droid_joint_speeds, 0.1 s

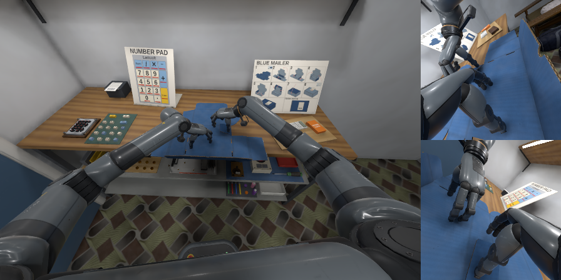R joints 44 38 -37 76 86 -53 -42, 680 -110 899, 12 20 -97, 44 87 23, 67, tips 16 -13 122, 26 69 125, 6 73 125, -13 40 67. L joints 45 33 -50 91 68 -59 -19, 586 -4 877, 0 -2 -100, -34 94 -2, 86, tips 17 6 123, 28 -96 125, 6 -97 123, -13 -40 65. Torso joints 682. Base. Head -6 49. Camera 123 -8 1434, 65 -6 -76, -10 -100 0

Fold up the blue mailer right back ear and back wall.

[-0.08, 0.21, 0.13, 0.24, 0.05, -0.07, 0.11, 0.34, 0.000, 0.000, 0.000, -0.002, -0.016, 0.000, 0.000, -0.016, 0.000, 0.000, 0.000, 0.000, 0.00, 0.00, 0.00, 0.00, 0.00, 0.00, 0.00, 0.14, 0.000, 0.000, 0.000, 0.000, 0.000, 0.000, 0.000, 0.000, 0.000, 0.000, 0.000, 0.000, 0.000, 0.000, 0.000, 0.00, 0.00, 0.00]
